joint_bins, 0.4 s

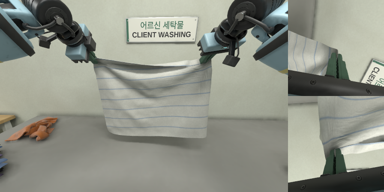R joints 146 28 -63 73 -124 85 -152, 708 -211 434, 87 1 -50, -9 98 -15, 3. L joints 162 34 -91 75 -106 72 135, 704 232 434, 87 0 -49, 49 2 87, 2. Torso joints 278. Base. Head 3 17. Camera 246 5 424, 95 5 -30, 5 -100 0

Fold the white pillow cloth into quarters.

128 128 128 128 128 128 128 3 128 128 128 128 128 128 128 0 128 128 128 128 128 128
